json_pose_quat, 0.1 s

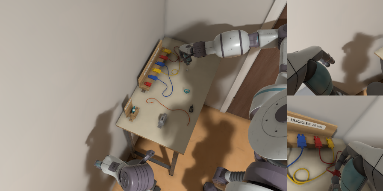R 574 -629 831, -1 -2 -100, 76 -65 0, 10, tips 25 36 133, 27 77 135, 9 56 78. L 550 241 1130, 0 0 -100, -100 0 0, 119, tips 21 14 152, 30 -130 154, 6 -130 154. Base. Camera 314 372 2130, 26 -43 -87, -90 -44 -5
{"right": {"position": [0.574, -0.629, 0.831], "rotation": [0.006, 0.909, 0.416, -0.007], "gripper": 0.010, "thumb": [0.025, 0.036, 0.133], "index": [0.027, 0.077, 0.135], "middle": [0.009, 0.056, 0.078]}, "left": {"position": [0.550, 0.241, 1.130], "rotation": [0.000, -0.707, 0.707, 0.000], "gripper": 0.119, "thumb": [0.021, 0.014, 0.152], "index": [0.030, -0.130, 0.154], "middle": [0.006, -0.130, 0.154]}, "base": [0.000, 0.000, 0.000]}

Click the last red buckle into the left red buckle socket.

{"right": {"position": [0.593, -0.593, 0.831], "rotation": [0.001, 0.825, 0.565, 0.000], "gripper": 0.000, "thumb": [0.025, 0.044, 0.129], "index": [0.028, 0.067, 0.131]}, "left": {"position": [0.551, 0.241, 1.130]}}
